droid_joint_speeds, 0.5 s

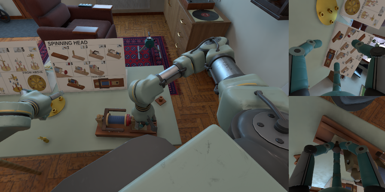R joints 74 47 -104 131 93 -95 62, 340 -195 840, 1 -1 -100, 57 82 0, 16, tips 0 -16 146, 13 8 146, -14 8 146. L joints 69 38 -81 122 54 -94 -38, 578 112 980, 75 -15 -64, 61 53 59, 80, tips 0 48 147, 42 -24 146, -42 -24 147. Torso joints 400. Base. Head -32 52. Camera 89 -41 1428, 52 -33 -79, -54 -84 0

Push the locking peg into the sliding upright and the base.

[-0.05, -0.01, 0.00, -0.04, -0.06, 0.02, -0.02, 0.99, 0.000, 0.003, -0.001, 0.002, -0.002, 0.002, 0.000, 0.000, 0.000, 0.00, 0.00, 0.00, 0.00, 0.00, 0.00, 0.00, 0.43, 0.000, 0.000, 0.000, 0.000, 0.000, 0.000, 0.000, 0.000, 0.000, 0.000, 0.000, 0.000, 0.000, 0.00, 0.00]
